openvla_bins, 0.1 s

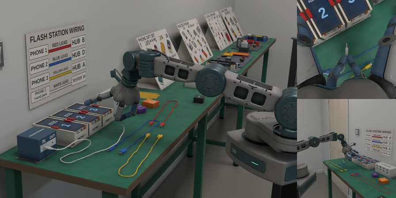R -115 67 1692, -28 77 57, 95 31 4, 117, tips 0 -126 136, 128 0 134, 0 9 153, -9 0 154. Base. Camera 645, 3 -96 -29

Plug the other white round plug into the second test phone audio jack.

124 130 127 128 114 124 162 128 128 128 128 128 128 128 128 128 128 128 128 128 128 128
